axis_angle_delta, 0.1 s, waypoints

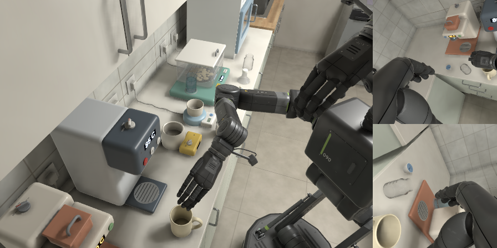R 590 -93 1131, 46 -20 -86, 65 74 18, 96, tips 15 -12 123, 21 106 124, 4 106 125, -13 107 122, -28 104 102. L 369 38 1517, 0 0 -100, -100 0 0, 96, tips 15 12 123, 21 -106 124, 4 -106 125, -13 -107 122, -28 -104 102. Camera 808 333 1878, -30 -66 -69, -91 41 0

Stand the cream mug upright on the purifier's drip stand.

right position: 1.1 0.0 -5.5; rotation: -0.98 -0.22 0.00 10.7; thumb: 0.0 0.0 0.0; index: 0.0 0.0 0.0; ring: 0.0 0.0 0.0
left position: 0.0 0.0 0.0; rotation: -0.77 -0.63 -0.12 0.1
